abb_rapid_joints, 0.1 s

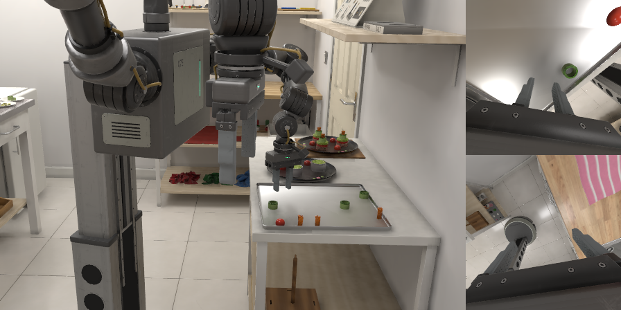R joints -9 131 13 111 -75 38 124, 386 -507 1302, 0 0 -100, 0 -100 0, 110. L joints 83 56 -118 132 -67 -25 115, 327 344 939, 1 0 -100, -73 -68 -1, 36. Torso joints 870. Base. Camera 541 -1146 1521, -24 92 -30, 97 25 2
T_ROB_R: MoveAbsJ [-9.0,130.9,13.2,110.5,-74.7,37.8,124.0], vmax, fine, tool0;
T_ROB_R: g_MoveTo 110.0;
T_ROB_L: MoveAbsJ [83.3,56.1,-117.6,132.4,-66.7,-25.0,114.8], vmax, fine, tool0;
T_ROB_L: g_MoveTo 36.3;
Set_torso [870.4];
Set_base [0.0,0.0,0.0];

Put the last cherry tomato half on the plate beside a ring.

T_ROB_R: MoveAbsJ [-8.9,130.8,13.2,110.6,-74.7,37.7,124.1], vmax, fine, tool0;
T_ROB_L: MoveAbsJ [81.7,43.7,-116.3,132.0,-68.9,-25.4,127.1], vmax, fine, tool0;
T_ROB_L: g_MoveTo 36.8;
